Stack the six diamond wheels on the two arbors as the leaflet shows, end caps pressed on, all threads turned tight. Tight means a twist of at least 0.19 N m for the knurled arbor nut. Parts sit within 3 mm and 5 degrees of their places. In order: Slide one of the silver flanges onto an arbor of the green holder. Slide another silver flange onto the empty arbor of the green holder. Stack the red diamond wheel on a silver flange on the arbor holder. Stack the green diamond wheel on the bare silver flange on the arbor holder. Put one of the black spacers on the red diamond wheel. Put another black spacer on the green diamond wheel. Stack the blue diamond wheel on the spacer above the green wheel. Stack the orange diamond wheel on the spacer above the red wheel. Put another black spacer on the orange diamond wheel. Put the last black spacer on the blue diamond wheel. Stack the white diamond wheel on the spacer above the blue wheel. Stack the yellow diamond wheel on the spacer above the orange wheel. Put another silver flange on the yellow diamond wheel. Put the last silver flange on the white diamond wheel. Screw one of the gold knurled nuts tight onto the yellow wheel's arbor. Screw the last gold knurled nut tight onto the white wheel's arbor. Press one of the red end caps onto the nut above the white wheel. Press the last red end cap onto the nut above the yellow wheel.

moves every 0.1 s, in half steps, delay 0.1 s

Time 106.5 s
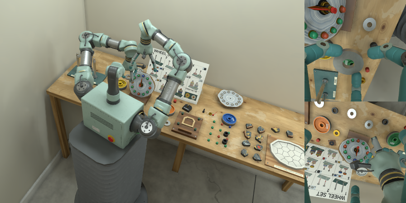C544 R511750586500600500416500554142t500418647i571541647m429541647e559707538 L490796606500600500535500406048t500530636i530487636m470485636e423742624

hold
hold
hold
hold
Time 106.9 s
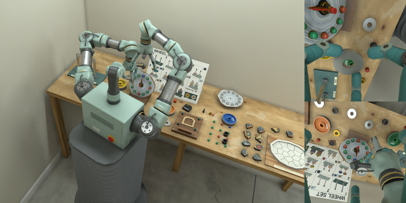C544 R511750587500600500416500554142t500418647i571541647m429541647e559707538 L490796606500600500535500406048t500530636i530487636m470485636e423742624

hold
R503498495
L500498498
L487496505500494500500
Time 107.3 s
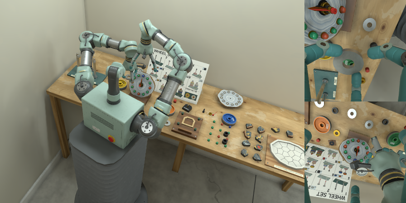C544 R511750586500600500416500554142t500418647i571541647m429541647e559707538 L490796606500600500535500406048t500530636i530487636m470485636e423742624

L470496515500486500500
L447496530500476500500
L427496542500466500500
L411494554500460500500
